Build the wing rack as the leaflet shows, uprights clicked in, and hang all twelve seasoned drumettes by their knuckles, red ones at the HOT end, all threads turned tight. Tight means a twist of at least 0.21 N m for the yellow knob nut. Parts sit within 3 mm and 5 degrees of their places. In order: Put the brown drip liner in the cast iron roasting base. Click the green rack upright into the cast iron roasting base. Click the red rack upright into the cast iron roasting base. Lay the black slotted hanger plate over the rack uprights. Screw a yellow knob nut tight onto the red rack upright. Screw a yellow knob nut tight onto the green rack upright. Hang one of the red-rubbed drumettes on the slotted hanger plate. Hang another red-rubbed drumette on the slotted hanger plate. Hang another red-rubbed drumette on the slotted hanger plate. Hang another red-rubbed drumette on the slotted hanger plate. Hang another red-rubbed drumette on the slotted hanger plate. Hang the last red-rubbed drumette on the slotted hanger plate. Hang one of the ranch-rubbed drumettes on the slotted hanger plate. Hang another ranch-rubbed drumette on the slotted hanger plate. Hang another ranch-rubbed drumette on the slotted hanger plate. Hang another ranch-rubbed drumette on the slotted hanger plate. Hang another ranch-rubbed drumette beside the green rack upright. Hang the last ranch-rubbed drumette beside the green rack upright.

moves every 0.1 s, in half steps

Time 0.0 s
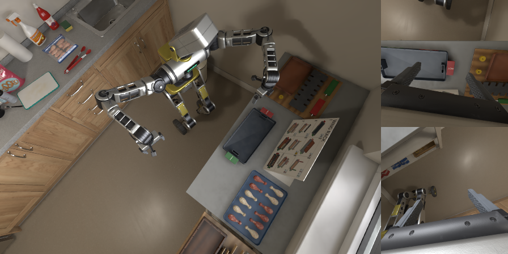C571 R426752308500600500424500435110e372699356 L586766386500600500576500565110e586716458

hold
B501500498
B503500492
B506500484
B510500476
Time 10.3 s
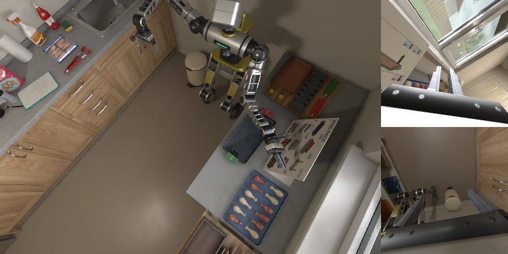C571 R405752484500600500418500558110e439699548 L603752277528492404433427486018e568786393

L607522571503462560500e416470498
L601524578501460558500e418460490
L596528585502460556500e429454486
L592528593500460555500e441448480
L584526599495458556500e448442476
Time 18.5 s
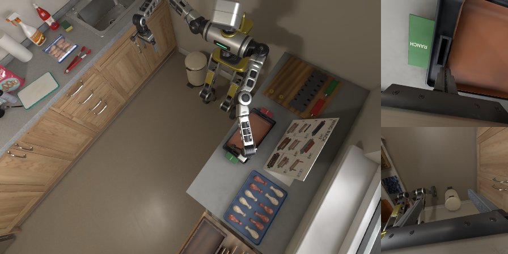C571 R405752484500600500418500558110e439700548 L560816302501600501563499577003e553741371

hold
L500500500498500500513
hold
hold
hold
L500498500
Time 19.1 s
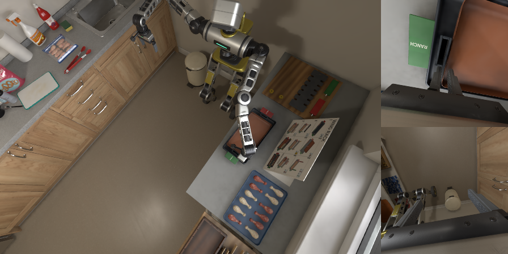C571 R405752484500600500418500558110e439700548 L560816302501600500563500577016e552741371

L500482500
L502466502
L510458508500496500500e481464504
L525458518502492500500
L551458536502482500500
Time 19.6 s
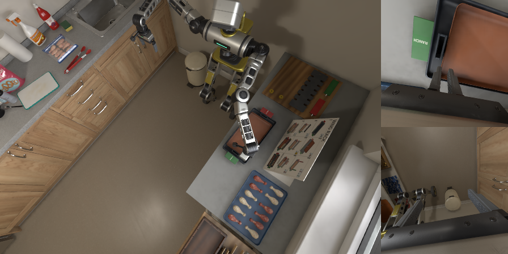C571 R405752484500600500418500558110e438699548 L562808304500600501561499579016e548734372

L579460559504472501500
L595462571504466501500e481454510
L600466574504464501500e492456506
L602470576506464499500e504464501
L603472579506464499540
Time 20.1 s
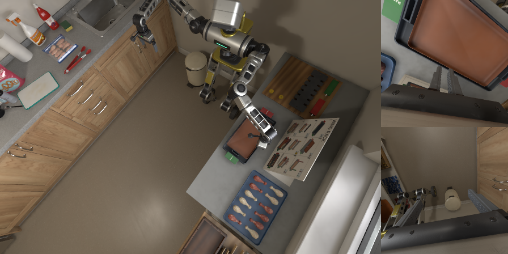C571 R405752484500600500418500558110e438700548 L587798323499600503535497594016e543723375

L603472579506464501540
L604472577506466501540
L604474577506468499500e543480481
L603476579504468499500e550480480
L603478579504468501500e560484479
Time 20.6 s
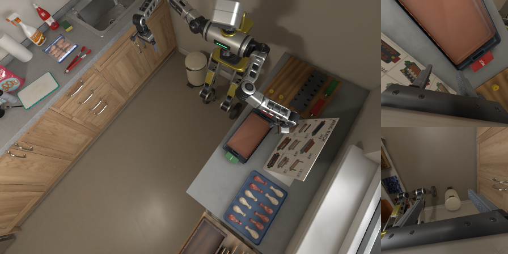C571 R405752484500600500418500558110e438699548 L614791344496600507504494600060e553717370

L603482581506468501500e568490479
L603484579506470499500e576494480
L603486579504470499500
L604490577505472497500
L604494575507472497500
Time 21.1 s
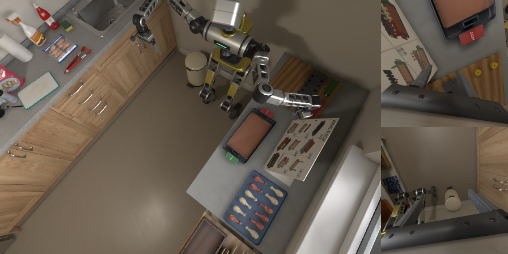C571 R405752484500600500418500558110e439700548 L642787366494599509475489596060e575716365

L606500575507472497500
L608504576505474495500e601512506
L606508573506476493500
L607512571508476492500
L609516572509476486500
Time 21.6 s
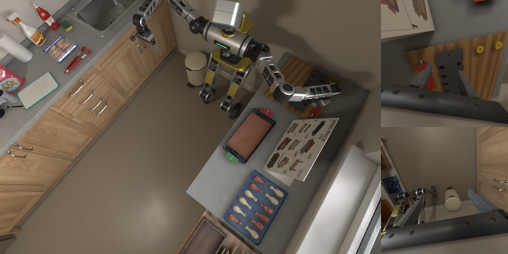C571 R405752484500600500418500558110e439700548 L671788386495599514452485586060e604721368

L607520571508478481500
L605524569509478479500
L607528569511478478500
L607532569512480476500
L606532567510482474500
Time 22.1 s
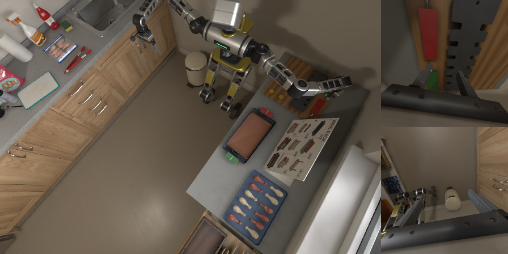C571 R405752484500600500418500558110e439700548 L700795406509597525432488573060e626729379

L602532564509482471500
L595530558509484471500
L572524543505488477500
L546514525504494484500
L521508509502498490500
